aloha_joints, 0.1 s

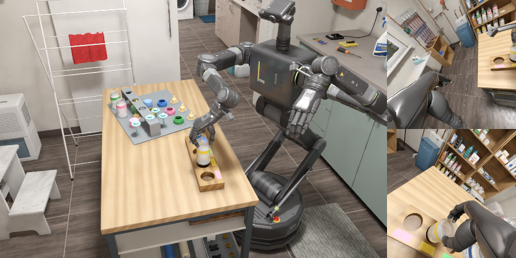R joints 98 -8 -95 65 -119 93 -82, 553 99 150, 0 0 -100, 90 -43 0, 40, tips 15 17 125, 24 72 125, 6 72 125, -10 43 56, -22 42 51. L joints 97 88 -53 125 84 -99 48, 352 398 317, 0 0 -100, -97 -25 0, 96, tips 15 12 123, 21 -106 124, 4 -106 125, -13 -107 122, -28 -104 102. Torso joints 274. Base. Camera 1201 979 950, -47 -69 -55, -82 57 -2
[1.687, 1.531, -0.928, 2.185, 1.473, -1.729, 0.832, 1.00, 0.015, 0.012, 0.123, 0.021, -0.106, 0.124, 0.004, -0.106, 0.125, -0.013, -0.107, 0.122, -0.028, -0.104, 0.102, 1.718, -0.147, -1.659, 1.138, -2.082, 1.618, -1.423, 0.41, 0.015, 0.017, 0.125, 0.024, 0.072, 0.125, 0.006, 0.072, 0.125, -0.010, 0.043, 0.056, -0.022, 0.042, 0.051, 0.274, 0.000, 0.000, 0.000]

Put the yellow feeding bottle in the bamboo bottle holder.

[1.687, 1.531, -0.928, 2.185, 1.473, -1.730, 0.833, 1.00, 0.015, 0.012, 0.123, 0.021, -0.106, 0.124, 0.004, -0.106, 0.125, -0.013, -0.107, 0.122, -0.028, -0.104, 0.102, 1.694, -0.149, -1.678, 1.133, -2.094, 1.599, -1.414, 0.26, 0.016, 0.041, 0.119, 0.023, 0.061, 0.123, 0.007, 0.060, 0.121, -0.010, 0.044, 0.055, -0.022, 0.042, 0.051, 0.274, 0.000, 0.000, 0.000]
